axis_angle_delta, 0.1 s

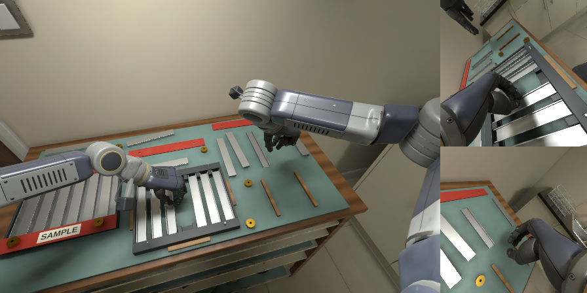R 536 -198 1003, -1 0 -100, 53 -85 0, 10, tips 14 34 124, 24 59 125, 7 60 125, -10 40 66, -21 39 59. L 438 105 899, -2 2 -100, -23 97 3, 1, tips 15 -39 125, 24 -54 125, 6 -55 125, -10 -43 56, -22 -42 51. Base. Camera 114 -6 1457, 69 -5 -72, -8 -100 0

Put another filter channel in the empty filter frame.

right position: 4.7 0.0 -2.8; rotation: 0.00 -0.05 -1.00 9.1; thumb: 0.0 0.0 0.0; index: 0.0 -0.1 0.0; little: 0.0 0.0 0.0
left position: 0.3 0.4 1.9; rotation: -0.05 0.09 0.99 0.7; gripper: 0.9; thumb: 0.0 0.5 0.0; index: 0.0 -0.6 0.0; middle: 0.0 -0.6 0.0; ring: 0.0 0.0 0.1; little: 0.0 0.0 0.0
base: 0.0 0.0 0.0
